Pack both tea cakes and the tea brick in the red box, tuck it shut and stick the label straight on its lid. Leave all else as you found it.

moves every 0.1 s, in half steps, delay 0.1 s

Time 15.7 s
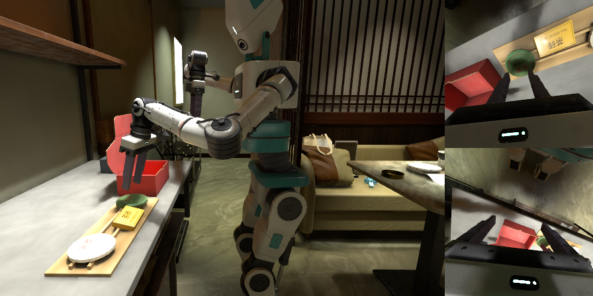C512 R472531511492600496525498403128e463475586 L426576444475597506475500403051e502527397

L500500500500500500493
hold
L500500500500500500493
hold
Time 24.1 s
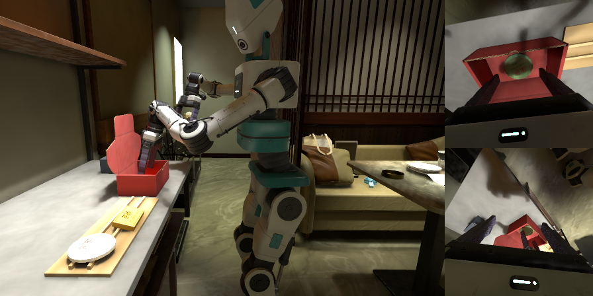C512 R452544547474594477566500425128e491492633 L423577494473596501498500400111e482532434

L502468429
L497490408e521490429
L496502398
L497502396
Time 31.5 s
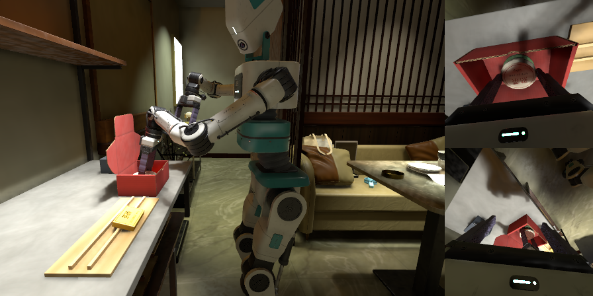C512 R452544547474594478566500425128e491492633 L421586494474597500499500400097e483534436

L498512499
hold
hold
hold
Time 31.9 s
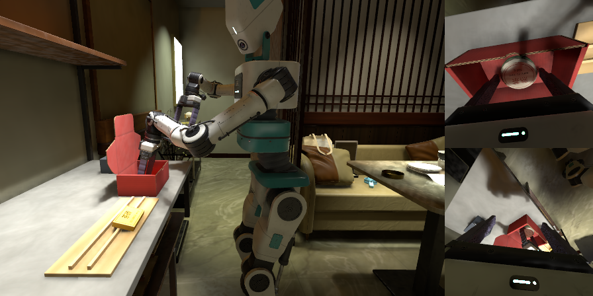C512 R452544547474594477566500425128e491492633 L420590494474597500499500400111e484536436

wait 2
L506468500e494486492
L515436499e488476485
L517416493
L518416485
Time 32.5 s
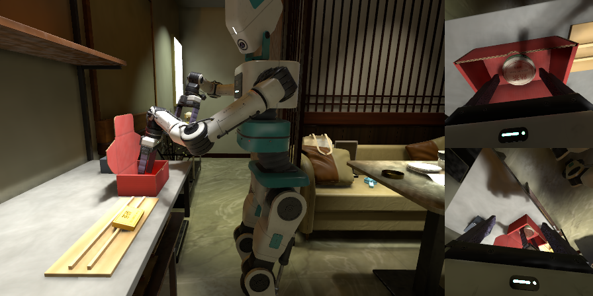C512 R452544547474594477566500425128e491492633 L421583494474597501499500400111e483533434

L513434462500500500500
L507462435
L500484411
L496498398
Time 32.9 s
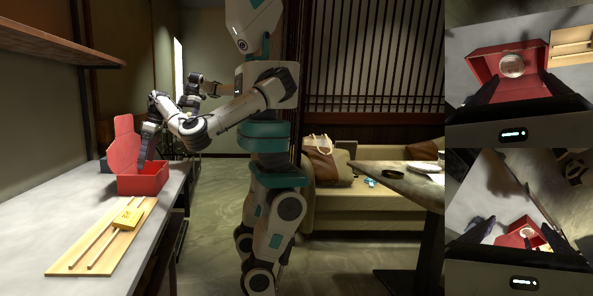C512 R452544547474594477566500425128e491492633 L424569486474596501499500400111e483529427

L495502393
L497504394
L501506395499500502500
L506508399499500504500e553490429
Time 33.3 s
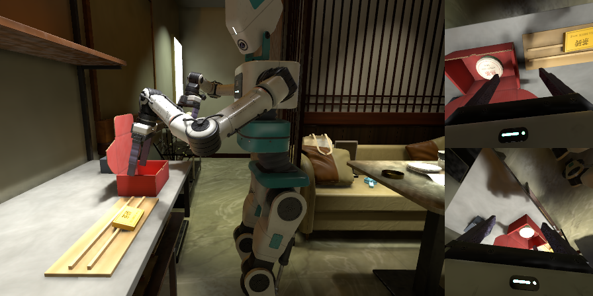C512 R452544547474594477566500425128e491492633 L424569463474597501499500400111e491529411

L514512401499498508500e562490428
L521518404500498513500
L529522406499498516500
L536526411498496518500
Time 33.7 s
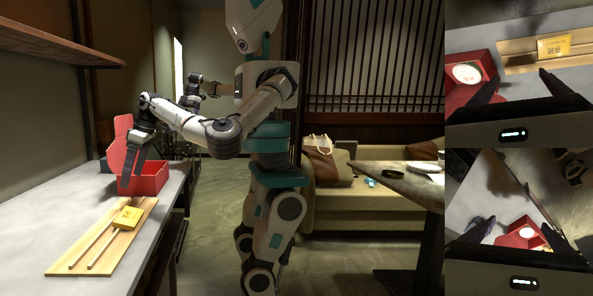C512 R452544547474594477566500425128e491493633 L427571441468595501499501400111e505527395

L542530413499496521500
L545530416501496523500
L540524431500498519500
L528518453499500515500
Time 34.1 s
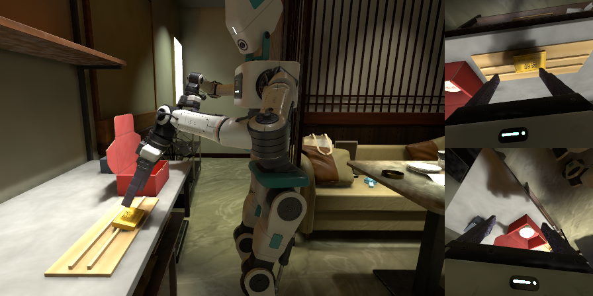C512 R452544547474594477566500425128e491492633 L436578421453588499502500400111e530521380

L515510473
L506504489501498503500
L501502496
hold
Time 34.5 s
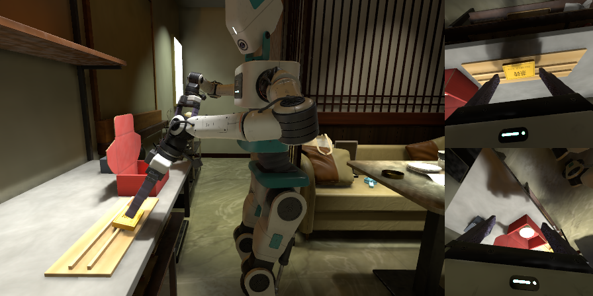C512 R452544547474594477566500425128e491492633 L440580414447585499503500400111e540514376

hold
L486522497501500496500
L473542498502502494500
L473544499
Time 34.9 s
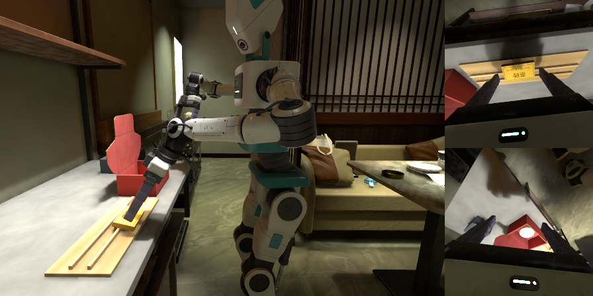C512 R452544547474594477566500425128e491492633 L438583414448586500503501400111e539516377

L481536500501500498493
L489520501
L494508500
hold
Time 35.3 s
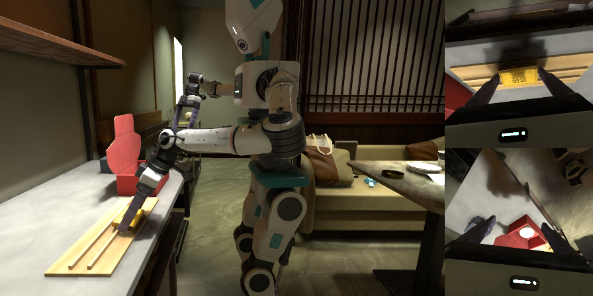C512 R452544547474594477566500425128e491492633 L434590414450586500502502400108e535522380

L500500500500500500493
hold
L500500500500500500493
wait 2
L502470501500500500504
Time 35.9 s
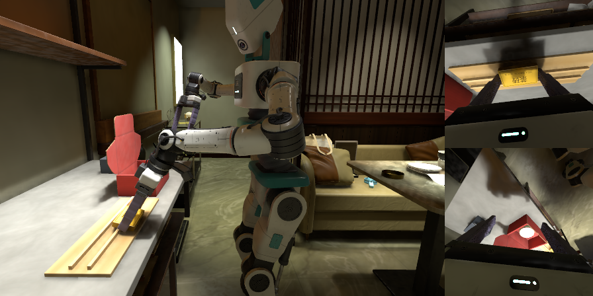C512 R452544547474594477566500425128e491492633 L434590414450586500502502400100e534522380

L502440507501500498500
L490436530498500493500
L479448556498502487500
L471460575500504481500e408528543
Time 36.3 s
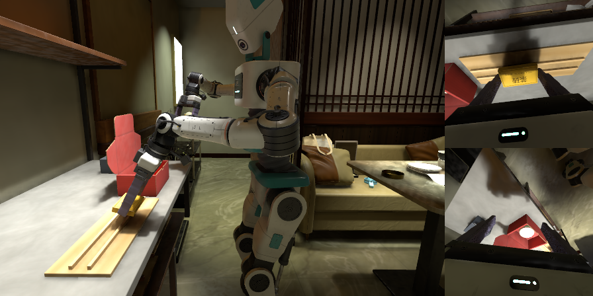C512 R452544547474594478566500425128e491492633 L433579418453588500502501400100e532521380

L467466586501504479500e393524557
L469470593498502480500e392518565
Re502494501 L475474595499502483500e439508537
L481480597500502487500e418506570
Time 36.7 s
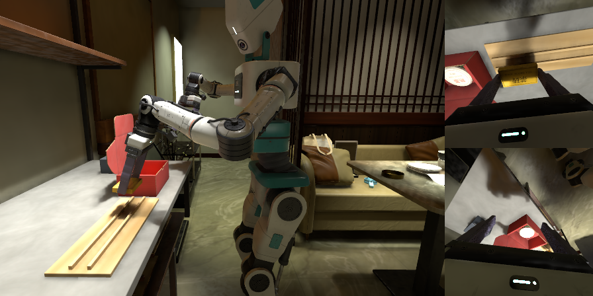C512 R452544547474594478566500425128e491492633 L426572438467594500500500400100e509526392

L486484599499502489500
L493492603498502493500
L498494602
L503498604501500498500
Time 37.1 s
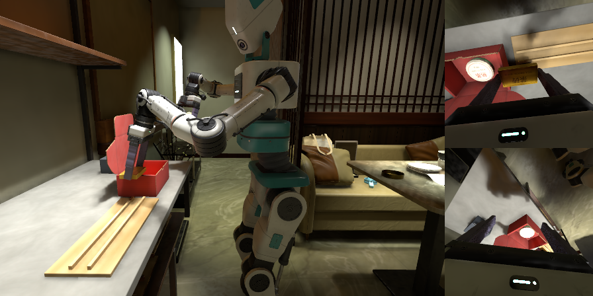C512 R452544547474594478566500425128e491492633 L424569459474596500499500400100e493528407

L506500603
L505500605
L505500601
L504500583
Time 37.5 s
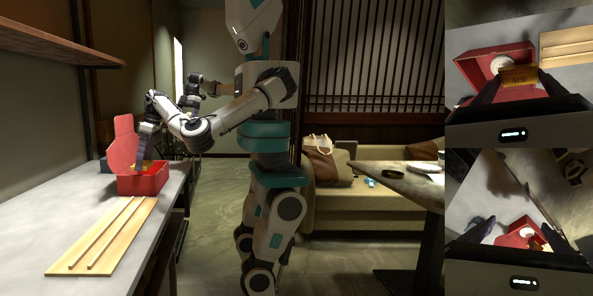C512 R452544547474594478566500425128e491492633 L425569483474597500499500400100e484529423

L503500562
L501500534
L502500513
L501500503
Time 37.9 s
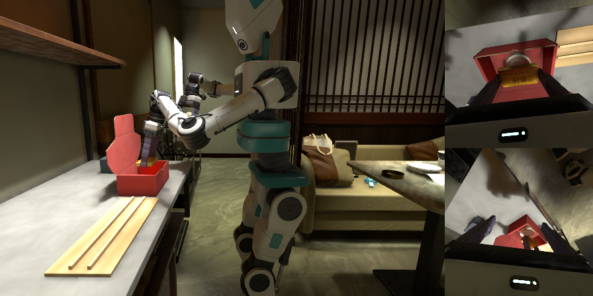C512 R452544547474594477566500425128e491492633 L425569494474597500499500400100e481529434

hold
hold
L487530500
L477560501
L474568502e507514504
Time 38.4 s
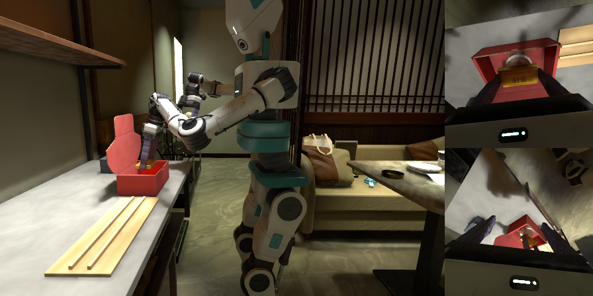C512 R452544547474594477566500425128e491492633 L423576494475597500499500400100e482531435

L478560501499500502514e507512504
L487542500e506510502
L496522501502500501500
hold
